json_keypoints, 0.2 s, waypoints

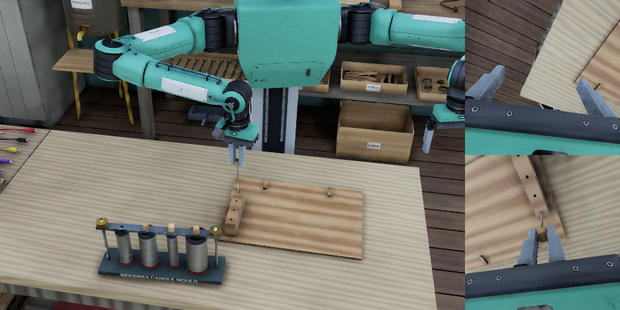R 513 -196 957, 1 1 -100, -45 -89 -1, 15. L 622 356 1048, 0 0 -100, 0 -100 0, 110. Camera 1808 -307 1923, -81 6 -59, 8 100 -1
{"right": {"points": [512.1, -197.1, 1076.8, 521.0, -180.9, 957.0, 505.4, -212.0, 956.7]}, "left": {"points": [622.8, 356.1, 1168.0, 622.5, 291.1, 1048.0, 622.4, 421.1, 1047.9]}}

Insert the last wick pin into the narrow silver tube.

{"right": {"points": [517.5, -206.1, 1112.8, 522.9, -196.7, 992.9, 514.0, -214.6, 992.8]}}
